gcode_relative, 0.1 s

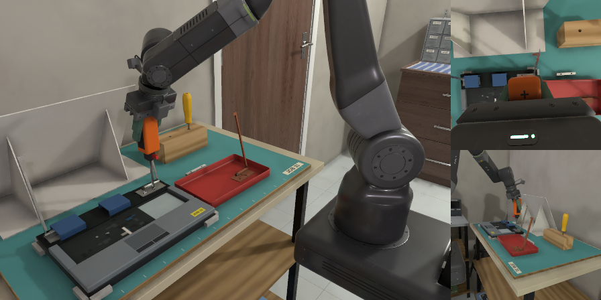R 551 214 1001, 40 0 -92, 1 -100 1, 42. Base. Camera -119 666 1325, 60 -67 -43, -75 -67 -1

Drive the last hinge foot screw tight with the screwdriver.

G91 G1 X0.4 Y-0.1 Z2.3 A0.0 B0.0 C0.6 S31.9
